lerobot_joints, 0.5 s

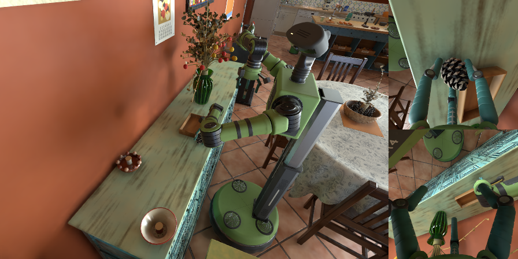R joints 114 15 -72 121 -57 97 -68, 256 -1 342, 0 0 -100, 0 100 0, 102. L joints 73 30 -100 113 52 -85 29, 441 99 25, 28 12 -95, 82 48 30, 50. Torso joints 820. Camera 238 922 830, 22 -73 -65, -94 -34 7
{"right_j1.pos": 114.5, "right_j2.pos": 14.8, "right_j3.pos": -72.0, "right_j4.pos": 121.4, "right_j5.pos": -57.0, "right_j6.pos": 96.7, "right_j7.pos": -67.6, "right_grip.pos": 100, "left_j1.pos": 73.1, "left_j2.pos": 30.2, "left_j3.pos": -100.1, "left_j4.pos": 112.9, "left_j5.pos": 52.1, "left_j6.pos": -85.0, "left_j7.pos": 28.5, "left_grip.pos": 49, "t1.pos": 819.5}

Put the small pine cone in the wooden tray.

{"right_j1.pos": 114.4, "right_j2.pos": 15.1, "right_j3.pos": -72.0, "right_j4.pos": 121.6, "right_j5.pos": -57.0, "right_j6.pos": 96.7, "right_j7.pos": -67.6, "right_grip.pos": 100, "left_j1.pos": 77.1, "left_j2.pos": 25.0, "left_j3.pos": -95.1, "left_j4.pos": 113.5, "left_j5.pos": 58.3, "left_j6.pos": -92.4, "left_j7.pos": 32.7, "left_grip.pos": 39, "t1.pos": 819.5}
